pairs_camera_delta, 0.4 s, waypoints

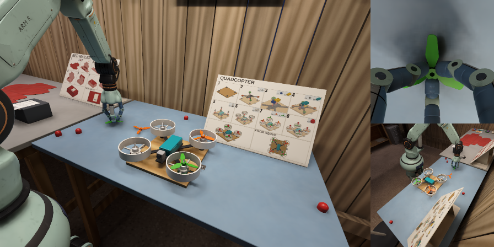R -350 -22 845, -6 89 45, 97 15 -17, 10, tips 0 -13 146, 11 7 146, -12 7 146. Base. Camera 406, 7 -89 -45

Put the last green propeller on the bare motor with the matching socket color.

position x=+44 y=-42 z=-43 rotation rx=-0.2 ry=+0.5 rz=+0.5 grip=-10 thumb thumb_x=+0 thumb_y=+8 thumb_z=-4 index index_x=-11 index_y=-6 index_z=-6 middle middle_x=+10 middle_y=-5 middle_z=-6 | base forward=+0 left=+0 turn_left=+0.0
